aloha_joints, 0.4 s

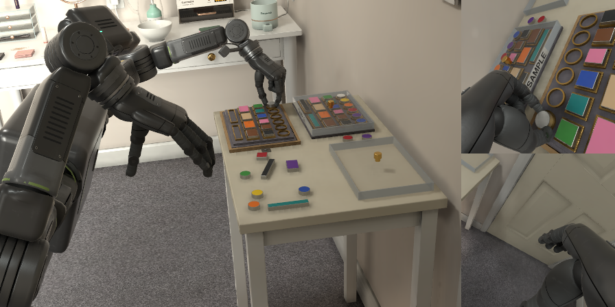R joints 164 75 -78 119 -72 112 -133, 368 -328 263, 0 0 -100, 100 0 0, 96, tips 15 -12 123, 21 106 124, 4 106 125, -13 107 122, -28 104 102. L joints 113 77 -79 77 110 -70 -36, 583 483 37, 2 -2 -100, -82 57 -3, 13, tips 15 -27 124, 15 -63 126, 6 -45 63, -10 -42 56, -22 -42 51. Torso joints 73. Base. Camera 478 -1168 684, -1 90 -44, 100 -2 -8
[1.973, 1.344, -1.383, 1.350, 1.917, -1.230, -0.631, 0.13, 0.015, -0.027, 0.124, 0.015, -0.063, 0.126, 0.006, -0.045, 0.063, -0.010, -0.042, 0.056, -0.022, -0.042, 0.051, 2.864, 1.317, -1.363, 2.074, -1.263, 1.947, -2.317, 1.00, 0.015, -0.012, 0.123, 0.021, 0.106, 0.124, 0.004, 0.106, 0.125, -0.013, 0.107, 0.122, -0.028, 0.104, 0.102, 0.073, 0.000, 0.000, 0.000]

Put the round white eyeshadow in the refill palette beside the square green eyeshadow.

[1.973, 1.344, -1.382, 1.350, 1.916, -1.231, -0.631, 0.19, 0.015, -0.022, 0.125, 0.015, -0.067, 0.126, 0.006, -0.045, 0.063, -0.010, -0.042, 0.056, -0.022, -0.042, 0.051, 2.864, 1.317, -1.363, 2.074, -1.263, 1.947, -2.317, 1.00, 0.015, -0.012, 0.123, 0.021, 0.106, 0.124, 0.004, 0.106, 0.125, -0.013, 0.107, 0.122, -0.028, 0.104, 0.102, 0.073, 0.000, 0.000, 0.000]
